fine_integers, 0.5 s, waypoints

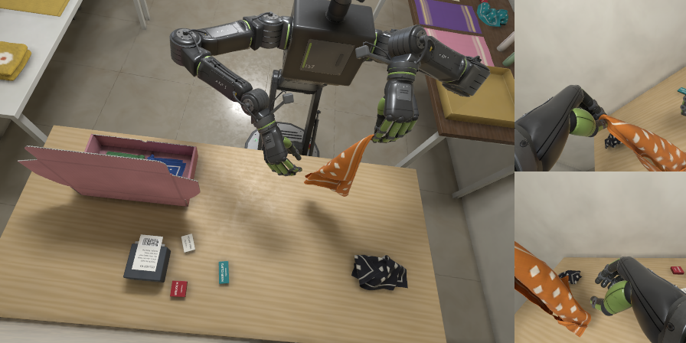R 531 -93 330, 7 75 -66, 100 -6 4, 26, tips 15 26 125, 21 67 126, 4 67 125, -13 68 121, -28 70 109. L 525 72 506, 34 1 -94, -94 1 -34, 0, tips 13 -38 125, 20 -51 126, 4 -47 126, -13 -47 122, -28 -49 109. Base. Camera 932 -258 1082, -43 6 -90, -8 99 10
53117,-9312,33028,-17691,-17014,-8471,2580,1509,2643,12469,2094,6718,12587,394,6728,12505,-1297,6788,12147,-2762,6978,10880,52487,7236,50595,-20230,20353,-3470,0,1326,-3782,12510,1953,-5060,12559,450,-4725,12558,-1274,-4704,12201,-2769,-4940,10881,0,0,0

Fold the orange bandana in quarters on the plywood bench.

53025,-9327,32734,-17668,-16904,-8553,2566,1504,2576,12489,2099,6788,12558,397,6736,12502,-1291,6709,12166,-2759,6985,10877,52480,7222,50605,-20228,20354,-3462,0,1632,-5777,11759,1942,-3904,12088,484,-4296,12354,-1274,-4698,12202,-2759,-4999,10881,4,-1,2
